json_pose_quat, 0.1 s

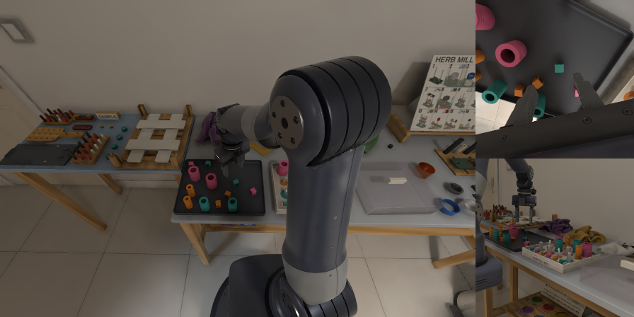R 437 170 912, 0 -1 -100, 63 -78 0, 56. Base. Head 0 50. Camera 18 154 1472, 64 0 -77, 0 -100 0
{"arm": {"position": [0.437, 0.170, 0.912], "rotation": [0.002, 0.943, 0.332, -0.002], "gripper": 0.056}, "base": [0.000, 0.000, 0.000], "head": [-0.001, 0.877]}

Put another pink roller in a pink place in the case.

{"arm": {"position": [0.438, 0.222, 0.905], "rotation": [-0.002, 0.943, 0.332, -0.001]}}
